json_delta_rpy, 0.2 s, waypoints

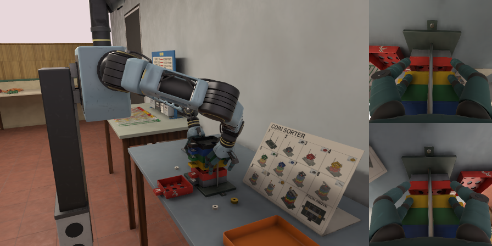R 469 -90 112, -2 42 -91, -100 0 2, 75, tips 19 -46 131, 19 45 131, -19 46 132, -19 -45 131. L 469 83 108, -2 -47 -88, 100 0 -2, 75, tips 19 46 131, 19 -46 131, -19 -46 131, -19 45 131. Base. Camera -63 -978 567, 38 89 -25, 92 -40 -2

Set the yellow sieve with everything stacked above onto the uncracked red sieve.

{"right": {"position": {"x": -0.8, "y": 7.1, "z": 0.4}, "rotation": {"roll": 0.6, "pitch": -0.3, "yaw": 0.2}, "thumb": {"thumb_x": 0.0, "thumb_y": -0.5, "thumb_z": -0.3}, "index": {"index_x": 0.0, "index_y": 0.4, "index_z": -0.5}, "middle": {"middle_x": 0.0, "middle_y": 0.3, "middle_z": -0.6}, "ring": {"ring_x": 0.0, "ring_y": 0.8, "ring_z": 0.2}}, "left": {"position": {"x": -0.8, "y": -8.2, "z": 1.2}, "rotation": {"roll": -0.6, "pitch": -0.1, "yaw": 0.0}, "grip": 0.68, "thumb": {"thumb_x": 0.0, "thumb_y": 0.1, "thumb_z": 0.0}, "index": {"index_x": 0.0, "index_y": -0.3, "index_z": -0.1}, "middle": {"middle_x": 0.0, "middle_y": -1.4, "middle_z": 0.5}, "ring": {"ring_x": 0.0, "ring_y": 1.5, "ring_z": -0.2}}}
